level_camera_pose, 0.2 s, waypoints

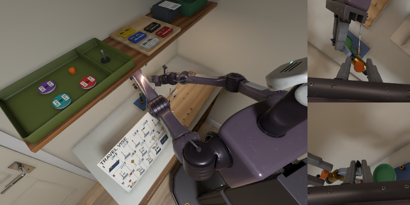R -89 771 750, -89 35 30, 46 71 53, 12. L -132 722 694, 20 98 -2, -10 0 -99, 33. Base. Camera 988, -4 81 58, 100 5 0
R478693437411535530546571553012 L467680423520598498490500401033 B500500500

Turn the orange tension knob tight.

R478693438411535530546572552000 L467680424521598501505500400034
